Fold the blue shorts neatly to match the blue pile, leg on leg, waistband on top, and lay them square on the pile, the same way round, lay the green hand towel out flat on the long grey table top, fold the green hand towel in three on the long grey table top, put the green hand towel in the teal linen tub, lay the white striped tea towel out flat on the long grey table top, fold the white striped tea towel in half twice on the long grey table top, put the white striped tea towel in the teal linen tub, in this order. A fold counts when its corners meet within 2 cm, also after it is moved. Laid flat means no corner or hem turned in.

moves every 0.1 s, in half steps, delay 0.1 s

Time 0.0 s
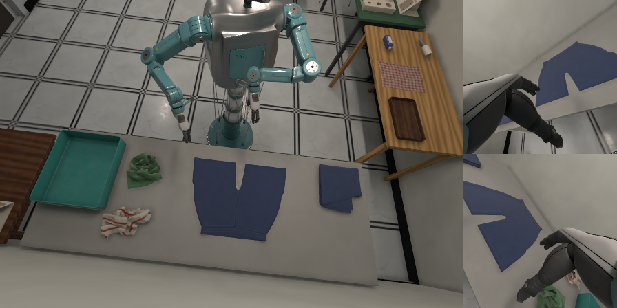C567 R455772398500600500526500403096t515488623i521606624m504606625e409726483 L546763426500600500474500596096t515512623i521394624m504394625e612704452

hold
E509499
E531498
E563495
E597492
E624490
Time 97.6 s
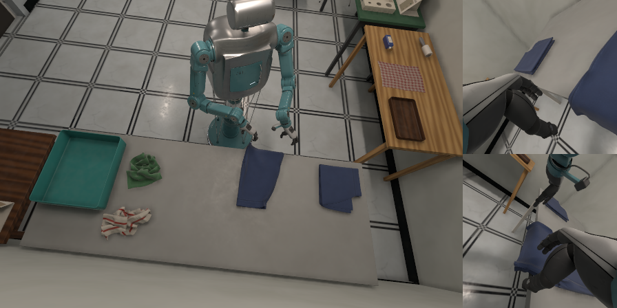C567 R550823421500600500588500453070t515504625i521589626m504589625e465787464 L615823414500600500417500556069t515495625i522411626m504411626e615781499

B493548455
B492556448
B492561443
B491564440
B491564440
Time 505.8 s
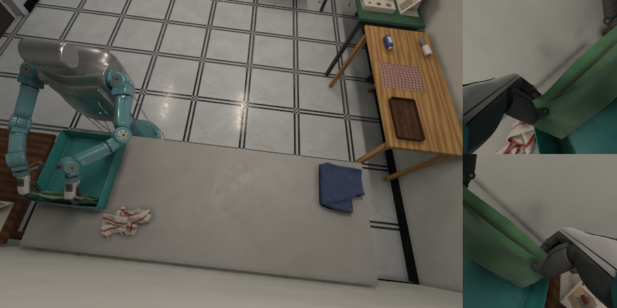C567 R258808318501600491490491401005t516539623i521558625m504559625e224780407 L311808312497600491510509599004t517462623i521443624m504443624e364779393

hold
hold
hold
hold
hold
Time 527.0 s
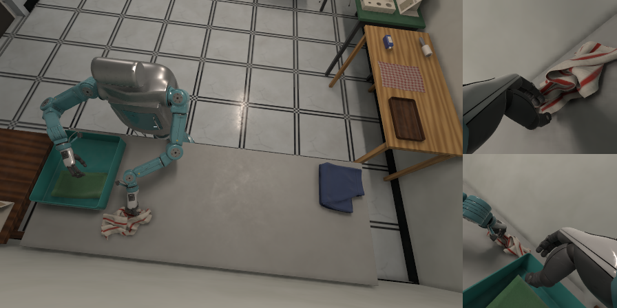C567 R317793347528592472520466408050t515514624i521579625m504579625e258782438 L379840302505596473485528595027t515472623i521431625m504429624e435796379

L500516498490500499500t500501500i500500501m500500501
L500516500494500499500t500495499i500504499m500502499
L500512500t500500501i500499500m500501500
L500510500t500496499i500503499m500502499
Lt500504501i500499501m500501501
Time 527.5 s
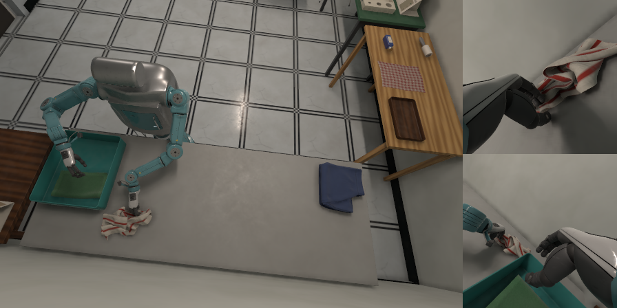C567 R317793347528592472520466408050t515514624i521579625m504579625e258782438 L380844301506594465485535592026t515472624i521432625m504431625e435799381

hold
Lt500506501
Lt500506501
Lt500504501i500501500m500501500
Lt500498500i500503499m500502499
L500502498502500500500t500494499i500506499m500503499
L502502496506500501500t501489497i500508498m500504498
L501498494508500501500t501491498m500504499
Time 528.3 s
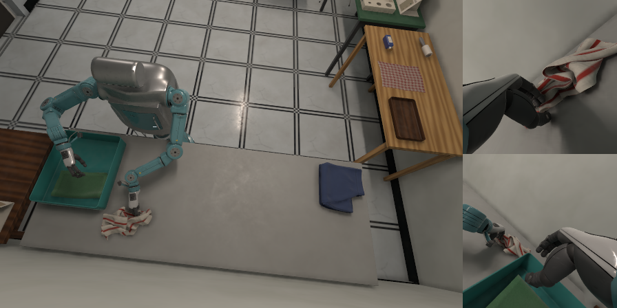C567 R317793347528592472520466408050t515514624i521579625m504579625e258782438 L380844301506594466485535593021t515470624i521434625m504433625e434799381

L501496494508500501500t501491497i500506498m500504499
L500496496508500501500t499507503i500497502m500499502
L501498494510500501500t499509503i500494502m500497501
L501496494512500503500t499502501i500499501m500500501
L501496492516500502500t501490497i500507498m500504499
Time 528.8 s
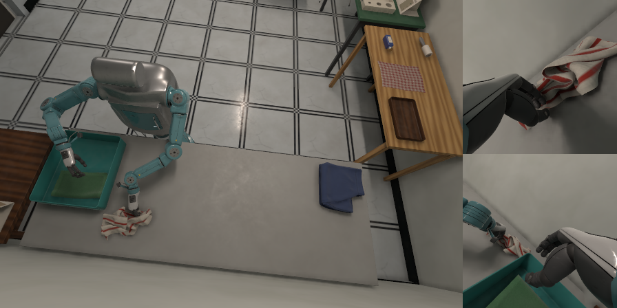C567 R317793347528592472520466408050t515514624i521579625m504579625e258782438 L380843300505596473485527595015t516467624i521438625m504436625e433797380

L501496494518500502500t500499500i500501500m500502500
L501496492522500504500t499501502i500502501m500504501
L501496492522500504500t499504501i500497501m500499500e486464481
L501496494522500504500t500495499i500504499m500502499e486458477
L501496494522500504500t501491497i500506498m500504498
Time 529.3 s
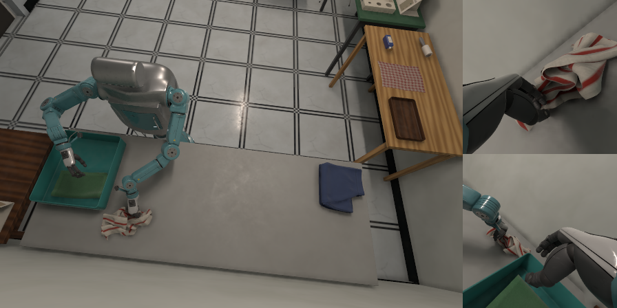C567 R317793347528592472520466408050t515514624i521579625m504579625e258782438 L380843299502599489484511598010t515465624i521440625m504439626e430791376

L499498494524500504500t500498501i500503501m500504501e476458484
L499498494524500504500i500501501
L501496494522500504500t499501502i500502501m500503501e463452490
L502496496520500504500t500497501i500505500m500505500
L502496498512498503500t500495500i500505500m500506500
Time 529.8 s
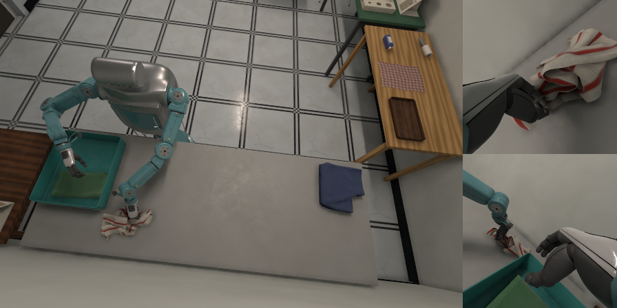C567 R317793346528592472520466408050t515514624i521579625m504579625e258782438 L380842298498599512484488598003t515462624i521444625m504443626e423779372

Lt500494500i500505500m500505500
Lt500494500i500506499m500506500
L502498498500500500500i500505499m500503500
Lt501491497i499507498m500503499
Lt502483494i498512495m500506497
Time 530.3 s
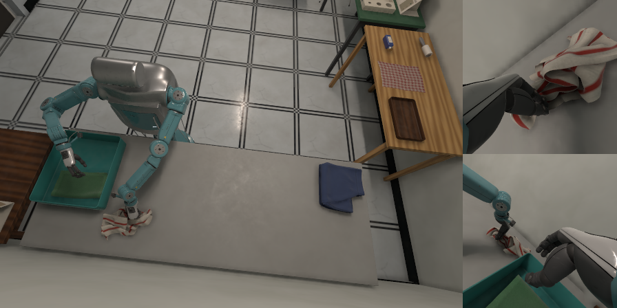C567 R317793347528592472520466408050t515514624i521579625m504579625e258782438 L380842298497598518484482597000t515458626i522449626m504450626e418775373

Lt502479492i498514494m500508496
hold
Lt503484494i499512495m501505497
Lt503482494i499513495m501505498
Lt503481493m501506497
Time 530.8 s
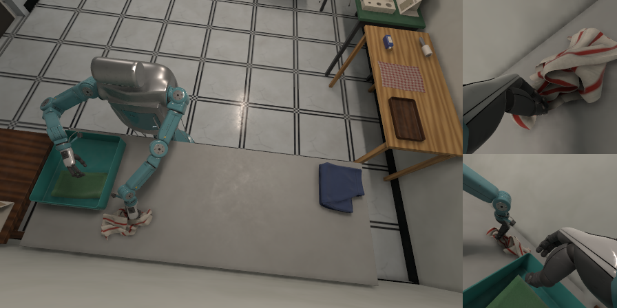C567 R317793347528592472520466408050t515514624i521579625m504579625e258782438 L380841298497598518484482597000t514456625i522450626m504452625e418775373

Lm501506497
Lt503481493i496512495m501507497
Lt503481493
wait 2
Li498513495
Lt502499499i500499500m501497499
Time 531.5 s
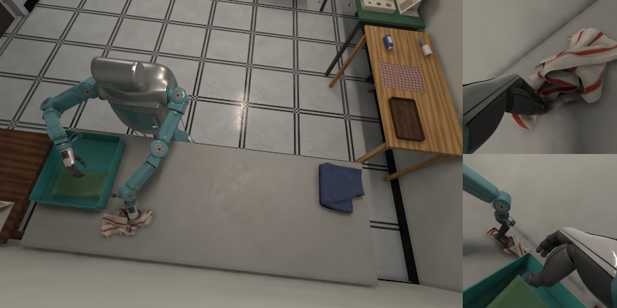C567 R317793347528592472520466408050t515514624i521579625m504579625e258782438 L380841298497598518484482597000t513456625i521451625m503453626e418775373

Lt502502499i502498500m501496499
Lt503490497i503507498m501503499
Lt503484495i500512496m501507498
Lt503480494i498515494m501509497
hold
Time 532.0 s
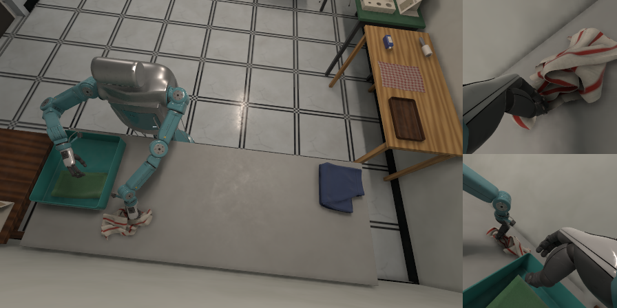C567 R317793347528592472520466408050t515514624i521579625m504579625e258782438 L380841298497598518484482597000t513456625i522450626m503451626e418775373

Lt503481493i497512495
hold
Lt503482493
hold
Lt503484494i496509496m502506497
Lt503483493i495510495m502507496
Lm501507496
